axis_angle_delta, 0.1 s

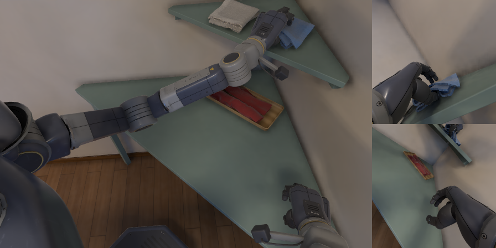R 417 -277 192, 16 7 -99, 89 42 17, 32, tips 15 23 125, 23 70 125, 6 70 125, -10 40 66, -21 39 59. L 791 -5 383, 87 3 -50, -50 -2 -87, 27, tips 15 -26 124, 24 -67 125, 6 -67 125, -10 -40 66, -22 -39 59. Base. Camera 147 -219 776, 42 42 -81, 66 -75 -5

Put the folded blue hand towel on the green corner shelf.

right position: 0.0 0.0 0.0; thumb: 0.0 0.0 0.0; index: 0.0 0.0 0.0; middle: 0.0 0.0 0.0; ring: 0.0 0.0 -0.1; little: 0.0 0.0 0.0
left position: -0.4 -0.3 -0.1; gripper: 2.7; thumb: 0.0 0.1 0.0; index: 0.0 0.0 0.0; middle: 0.0 0.0 0.0; ring: 0.0 0.0 0.0; little: 0.0 0.0 0.0
base: 0.0 0.0 0.0
